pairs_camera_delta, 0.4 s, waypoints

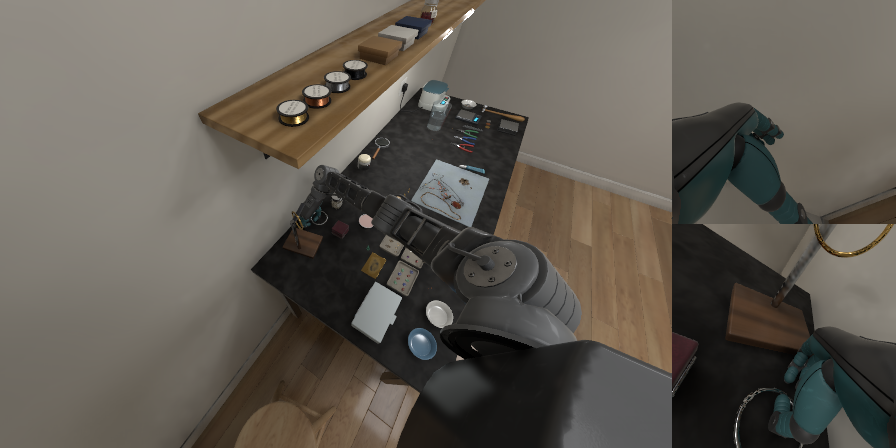R -103 -3 950, -1 56 83, -74 55 -38, 8, tips 18 30 106, 18 64 108, 6 43 74, -10 41 66. L -496 432 318, -1 57 82, 89 38 -26, 96, tips 15 12 123, 21 -106 124, 4 -106 125, -13 -107 122. Base. Head -63 55. Camera 773, 0 -57 -82

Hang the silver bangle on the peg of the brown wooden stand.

R: position x=+0 y=+0 z=+0 grip=-8 thumb thumb_x=+0 thumb_y=+4 thumb_z=+0 index index_x=+1 index_y=-8 index_z=+0 middle middle_x=+0 middle_y=+0 middle_z=+0 ring ring_x=+0 ring_y=+0 ring_z=+0 | L: position x=+0 y=+0 z=+0 | base forward=+0 left=+0 turn_left=+0.0
